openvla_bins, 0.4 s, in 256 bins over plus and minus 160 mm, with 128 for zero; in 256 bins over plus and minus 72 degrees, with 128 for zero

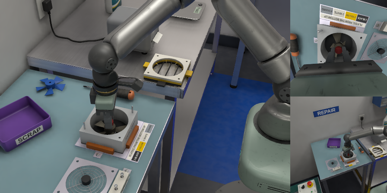R -106 72 1042, 0 76 65, -4 65 -76, 23. Base. Camera 1586, 0 -76 -65

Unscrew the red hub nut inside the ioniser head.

128 128 128 128 192 182 81 128 128 128
